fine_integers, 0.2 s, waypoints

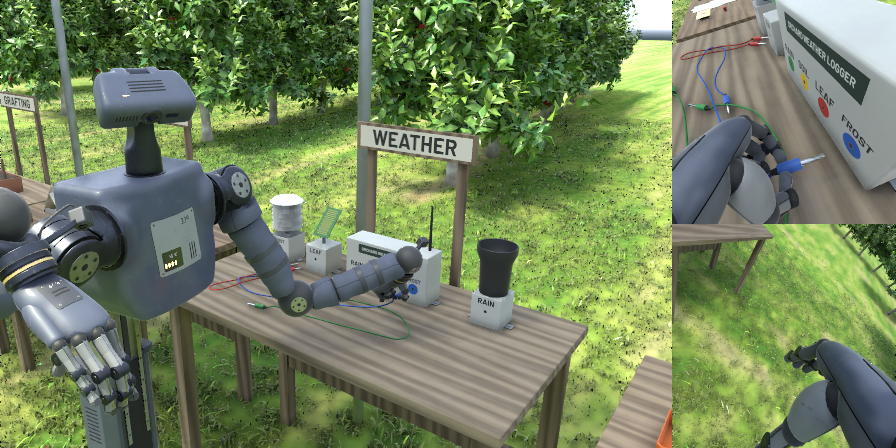R 375 -437 399, 0 0 -100, 100 0 0, 96, tips 15 -12 123, 21 106 124, 4 106 125, -13 107 122, -28 104 102. L 367 618 47, 15 38 -91, 98 -20 8, 2, tips 18 -34 106, 19 -58 108, 6 -44 64, -10 -43 57, -21 -42 52. Base. Camera 914 -845 807, -43 84 -32, 89 46 0
37484,-43656,39902,-22208,-22219,-12,9600,1492,-1206,12305,2112,10566,12424,394,10633,12532,-1255,10669,12162,-2816,10436,10223,36650,61818,4667,-22227,-18413,-5477,238,1800,-3382,10605,1877,-5805,10832,649,-4435,6398,-984,-4286,5742,-2127,-4160,5205,0,0,0

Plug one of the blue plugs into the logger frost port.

37475,-43651,39918,-22205,-22222,-3,9600,1492,-1200,12307,2112,10562,12425,393,10631,12533,-1256,10666,12164,-2816,10434,10224,36953,63347,3947,-21922,-18781,-5504,14,1860,-3639,10444,1942,-5319,10579,651,-4433,6408,-1069,-4316,5684,-2087,-4159,5221,-1,0,-2
